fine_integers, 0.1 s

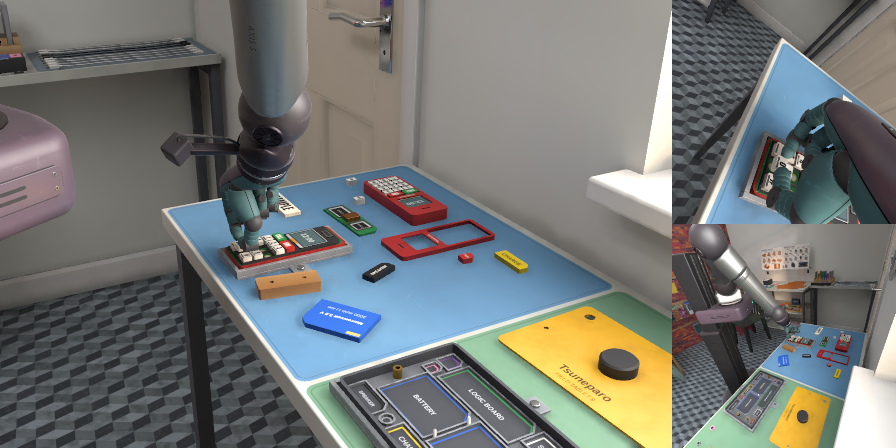R 390 -67 26, 0 0 -100, 57 82 0, 3, tips 18 34 106, 19 59 108, 6 45 63, -11 42 56, -22 42 51. Base. Camera -260 -647 450, 76 51 -41, 56 -83 0
39050,-6725,2596,9291,29983,-60,344,1783,3350,10598,1856,5909,10790,620,4479,6286,-1051,4249,5569,-2211,4155,5082,0,0,0

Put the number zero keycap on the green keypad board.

39056,-6698,2188,9413,29957,-54,0,1854,3732,10344,1932,5427,10562,621,4486,6286,-1074,4272,5548,-2166,4155,5073,-16,-7,1
